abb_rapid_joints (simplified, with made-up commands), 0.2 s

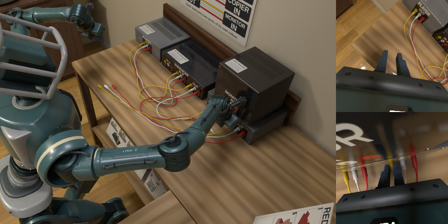R joints 101 36 -112 65 90 -54 32, 683 -281 45, 48 0 -88, 1 -100 0, 10. L joints 133 71 -106 123 -96 100 -99, 415 354 204, 42 28 -86, 57 -82 0, 23. Torso joints 255. Base. Camera 1 -793 993, 39 55 -73, 83 -56 2
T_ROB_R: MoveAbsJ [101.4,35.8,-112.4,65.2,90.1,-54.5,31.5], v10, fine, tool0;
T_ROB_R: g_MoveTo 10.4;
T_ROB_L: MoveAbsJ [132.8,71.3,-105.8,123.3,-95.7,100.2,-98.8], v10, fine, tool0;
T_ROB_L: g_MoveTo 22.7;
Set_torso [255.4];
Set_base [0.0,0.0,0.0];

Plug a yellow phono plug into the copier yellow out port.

T_ROB_R: MoveAbsJ [101.4,35.9,-112.3,65.4,90.2,-54.5,31.6], v10, fine, tool0;
T_ROB_R: g_MoveTo 0.4;
Set_base [-0.1,0.0,0.0];
